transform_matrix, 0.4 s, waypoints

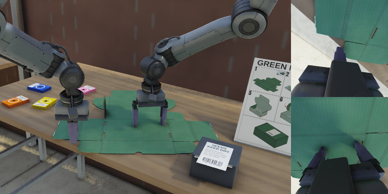R 367 3 15, 0 0 -100, 1 -100 0, 94. L 264 272 30, 1 0 -100, -16 -99 0, 0. Base. Camera -575 251 525, 90 -22 -39, -22 -98 5
right matrix: 1.000 0.008 0.001 0.367 0.008 -1.000 0.000 0.003 0.001 0.000 -1.000 0.015; gripper: 0.094
left matrix: 0.988 -0.155 0.007 0.264 -0.155 -0.988 0.001 0.272 0.007 -0.002 -1.000 0.030; gripper: 0.000
base: 0.000 0.000 0.000

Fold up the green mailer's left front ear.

right matrix: 1.000 0.007 0.000 0.364 0.007 -1.000 0.000 0.000 0.000 0.000 -1.000 0.003
left matrix: 0.988 -0.155 0.006 0.265 -0.155 -0.988 0.002 0.272 0.005 -0.003 -1.000 0.020
